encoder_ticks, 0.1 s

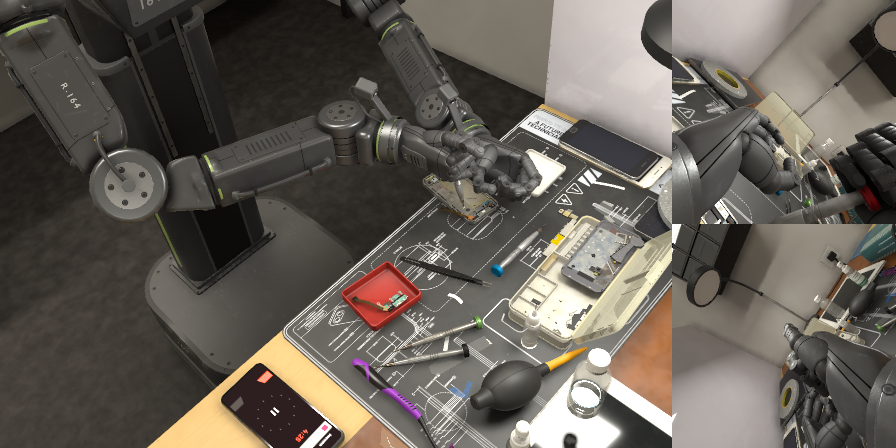R joints 40 11 -76 86 125 47 18, 562 129 178, 49 85 18, 87 -47 -15, 0, tips 46 84 65, 19 39 47, 4 38 45, -11 35 39, -24 37 53. L joints 11 25 -32 85 76 11 42, 593 124 85, 57 -82 0, -82 -57 0, 12, tips 14 -22 91, 14 -57 92, 5 -36 62, -9 -34 55, -18 -33 50. Torso joints 704. Base. Camera 937 -415 763, -53 39 -75, 69 72 -11
2502,2168,1183,3032,3472,2585,2256,0,46,84,65,19,39,47,4,38,45,-11,35,39,-24,37,53,2176,2335,1685,3017,2912,2175,2527,12,14,-22,91,14,-57,92,5,-36,62,-9,-34,55,-18,-33,50,704,0,0,2048

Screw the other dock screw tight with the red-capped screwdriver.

2539,2150,1148,3017,3530,2567,2141,0,46,84,65,20,41,47,4,40,44,-11,37,39,-24,37,53,2176,2335,1685,3017,2912,2176,2527,12,14,-22,91,14,-57,92,5,-37,62,-9,-34,55,-18,-33,50,704,0,0,2048
